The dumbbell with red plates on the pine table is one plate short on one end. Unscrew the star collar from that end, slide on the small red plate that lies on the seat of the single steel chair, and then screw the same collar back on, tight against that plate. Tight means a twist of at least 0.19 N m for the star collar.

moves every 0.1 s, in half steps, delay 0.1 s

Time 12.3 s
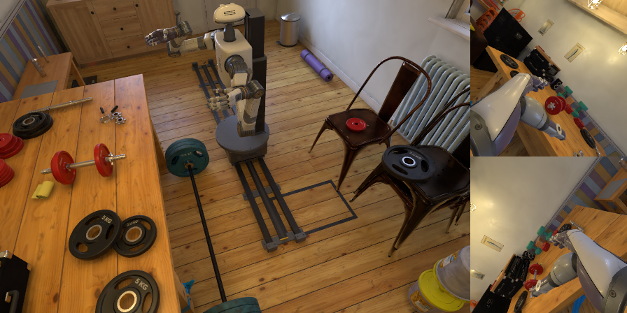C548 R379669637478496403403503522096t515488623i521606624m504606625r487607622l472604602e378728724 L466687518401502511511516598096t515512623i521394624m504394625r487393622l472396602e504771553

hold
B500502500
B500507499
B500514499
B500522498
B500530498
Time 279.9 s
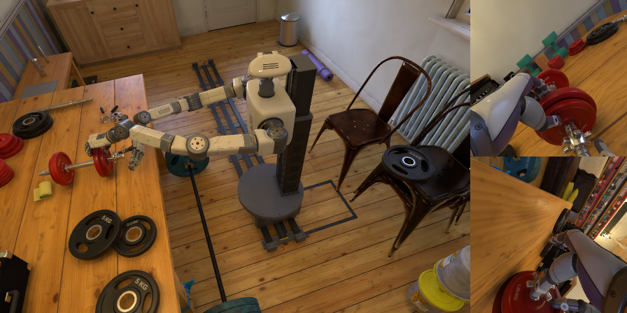C548 R357738469427539444566519427096t517486622i521605625m504606625r488607621l472604602e430729569 L331720467457590499590543507039t516485625i521430625m505433625r488434622l472433609e453705452

R516504395500518498500t499501501
R509550408500518500500
R487576448500516502500
R471570483500512502500e511514468
R470536516e500496502
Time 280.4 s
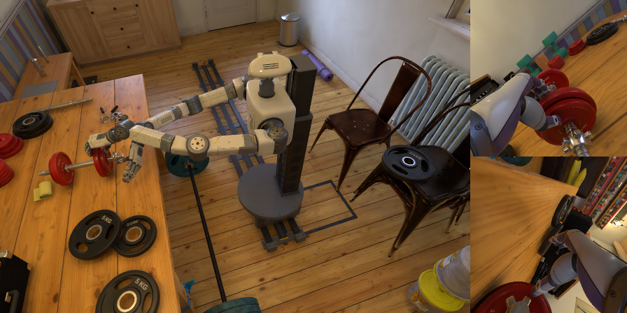C548 R358740449419540456554518418096t515488623i521605625m504606625r488607621l472604602e432726552 L331720467457590499590543507039t516485625i521430625m505433625r488434622l472433609e453705452

R484494527
R497454524500494500500
R500434516500486500500
R496432534500482500500
R488454563500482500500t497495498
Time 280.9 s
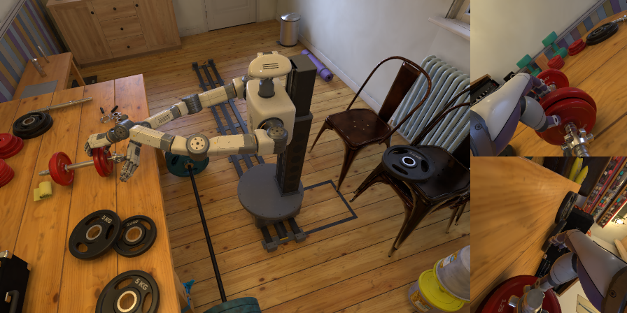C548 R355738453420540455555518418096t518492624i521605625m504606625r488607621l472604602e431723554 L331720467457590499590543507039t516485625i521430625m505433625r488434622l472433609e453705452

R486498579500484500500t497495498
R486538573500484500500t499494498
R496568538500482500500t501495498
R505570505500484500500
R521552499t504498500e504530511
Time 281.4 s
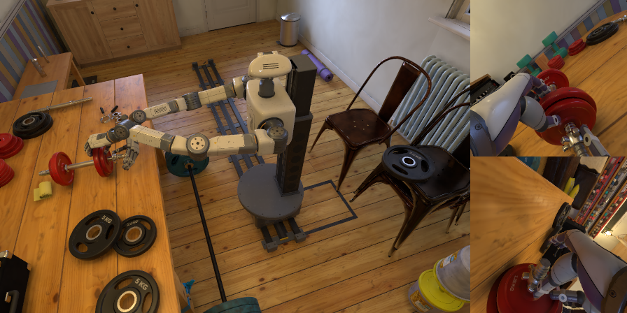C548 R352738467427539443566518428096t511486622i521605625m504606625r488607621l472604602e430726562 L331720467457590499590543507039t516485625i521430625m505433625r488434622l472433609e453705452

R528518511t504502501e499520541
R521462517500508500500t504504502
R507418504500514500500t501503501
R508414457500520500500t500503501
R515450415500520498500
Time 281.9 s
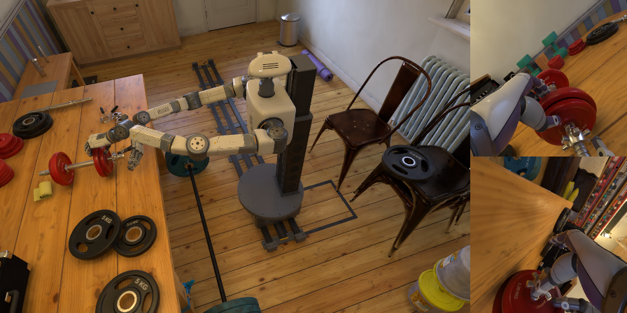C548 R356738468427539444566519427096t516486622i521605625m504606625r488607621l472604602e430727568 L331720467457590499590543507039t516485625i521430625m505433625r488434622l472433609e453705451

R517506395500520500500
R509550408500518500500
R488574446500514500500e517514442
R471570483500510500500e512508464
R473544502e507500485
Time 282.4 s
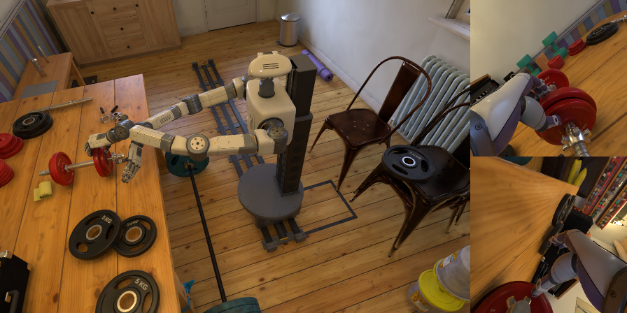C548 R358740449420540456554518418096t515488623i521605625m504606625r488607621l472604602e432724552 L331720467457590499590543507039t516485625i521430625m505433625r488434622l472433609e453705452

R489518502e504502493
R500502500
hold
R502500502500502500500
hold
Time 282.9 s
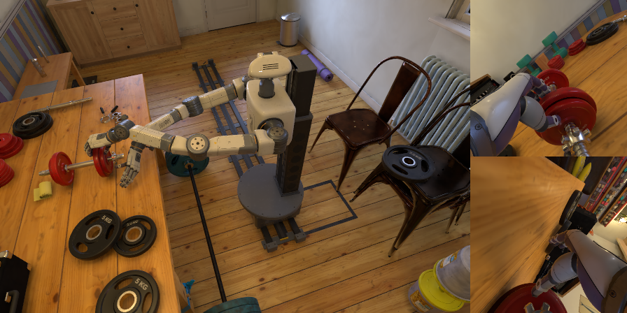C548 R354746449418540458552518416096t515488623i521605625m504606625r488607621l472604602e433724549 L331720467457590499590543507039t516485625i521430625m505433625r488434622l472433609e453705452

hold
R500498500
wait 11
Lr500505498
hold
hold
hold
R497488514500498502500
R494474525
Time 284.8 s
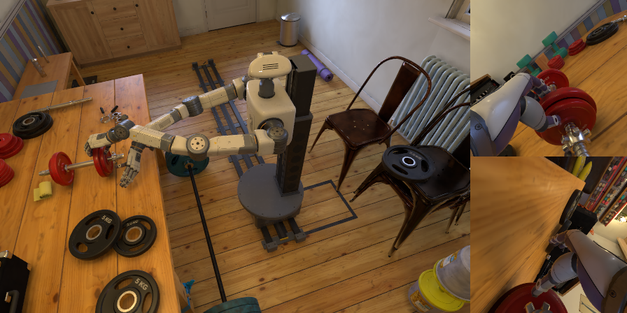C548 R354746449418540459551518416096t515488623i521605625m504606625r488607621l472604602e433724550 L331720467457590499590543507039t516485625i521430625m505433625r487434621l472433609e453705452

R497450524500492502500
R503432515500486500500
R496432534500484500500t497497499
R490456563500484500500t496494498
R485498577500482500500
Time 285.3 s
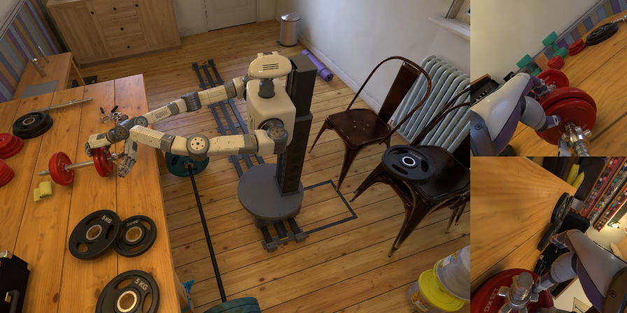C548 R353733456422539451559519421096t516492624i521605625m504606625r488607621l472604602e431720554 L331720467457590499590543507039t516485625i521430625m505433625r487434621l472433609e453705452

R486538571500482500500t499493497
R494566536500484500500e501532515
R505572507500486500500t502496499
R521552499500490500500t504499500
R528522511t504502501
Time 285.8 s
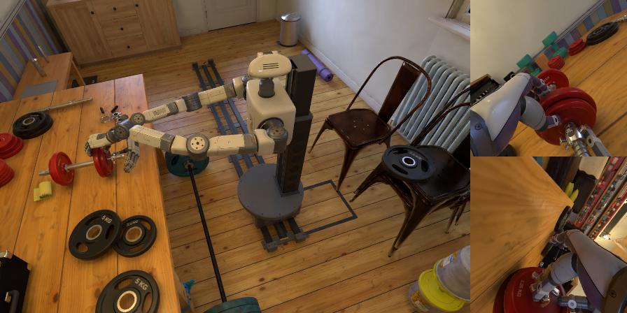C548 R352743466430539441569519430096t512483621i521605625m504606625r488607621l472604602e430725561 L331720467457590499590543507039t516485625i521430625m505433625r487434621l472433609e453705452

R521462517500508500500t504504501
R509418504500516500500t502504501
R510414457500520500500t500503501
R515450413500520498500t499502501e501450441
R516506395500520500500t499501501e508474420
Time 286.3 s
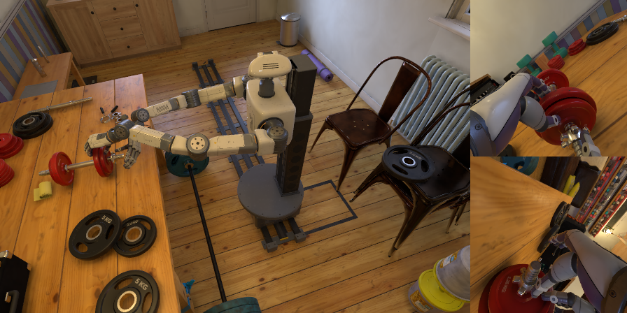C548 R356732463424539448562519424096t516487622i521605625m504606625r488607621l472604602e429724566 L331720467457590499590543507039t516485625i521430625m505433625r487434621l472433609e453705452

R508550410500518500500e517500426
R490576446500514500500e518520438
R471566483500510500500e514514456
R470534516e504502493
R484494527e492484519
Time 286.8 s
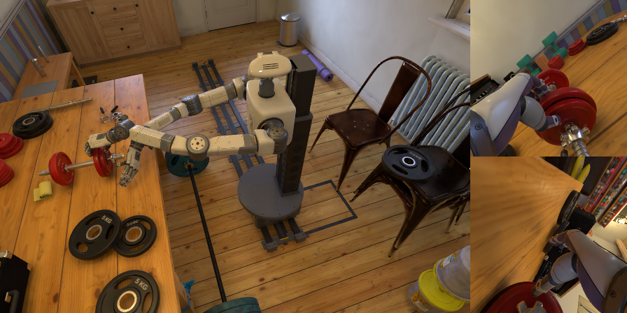C548 R353744449419540458552519417096t515488623i521605625m504606625r488607621l472604602e432722550 L331720467457590499590543507039t516485625i521430625m505433625r487434621l472433609e453705452

R494456525500494502500e490470526
R500434516500488500500
R496434534500484500500 Lr501505499
R490454561500484500500t497494498
R484496578500482502500t497494498
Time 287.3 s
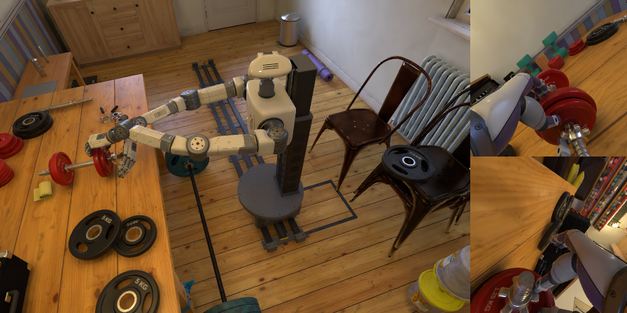C548 R352733456422540451559518421096t516492624i521605625m504606625r488607621l472604602e431716554 L331720467457590499590543507039t516485625i521430625m505433625r488434622l472433609e453705452

R486534571500482500500 Lr500506498
R494566536500482500500t501494498
R505570505500484500500
R521554499t503498499 Lr501506498
R528520511500498498500t504501501
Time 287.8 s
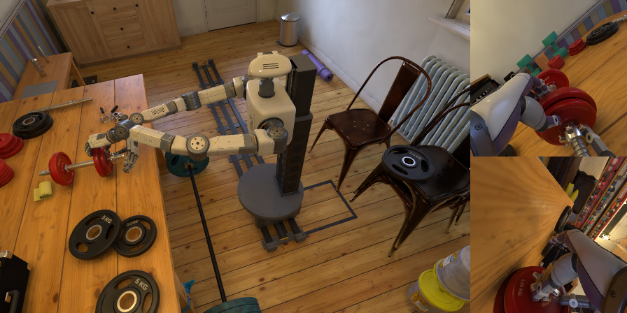C548 R351743466430539440570519431096t512483621i521605625m504606625r488607621l472604602e430723560 L331720467457590499590543507039t516485625i521430625m505433625r487434622l472433609e453705452

R521462517500508500500t504503501e492490556
R509418504500516500500t502504502e490456535
R509414459500520500500t500503501e493440486
R515448413500520500500e501448439
R516506393500520500500t499501500
